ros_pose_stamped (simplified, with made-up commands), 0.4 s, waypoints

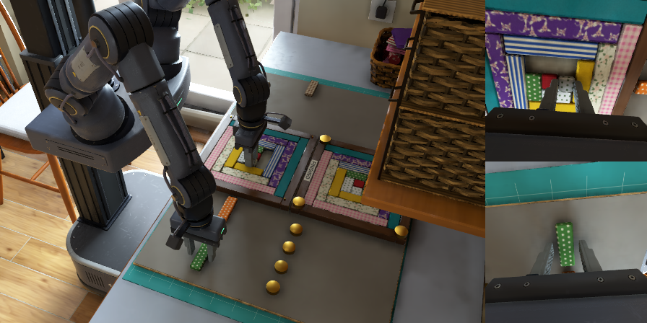R 447 -369 773, 0 1 -100, -100 0 0, 40. L 447 -56 785, 0 0 -100, 0 -100 0, 24. Camera 785 -949 1716, -27 66 -70, 93 37 -1
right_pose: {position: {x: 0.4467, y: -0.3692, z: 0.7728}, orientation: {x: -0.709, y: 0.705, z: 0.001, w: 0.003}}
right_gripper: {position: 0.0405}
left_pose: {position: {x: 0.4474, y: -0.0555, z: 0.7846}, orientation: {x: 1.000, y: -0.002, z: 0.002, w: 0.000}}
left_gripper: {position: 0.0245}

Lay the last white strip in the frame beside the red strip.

right_pose: {position: {x: 0.4462, y: -0.3694, z: 0.7727}, orientation: {x: -0.709, y: 0.706, z: -0.002, w: 0.001}}
right_gripper: {position: 0.0005}
left_pose: {position: {x: 0.4470, y: -0.0558, z: 0.7848}, orientation: {x: 1.000, y: -0.002, z: 0.001, w: 0.000}}
left_gripper: {position: 0.0405}
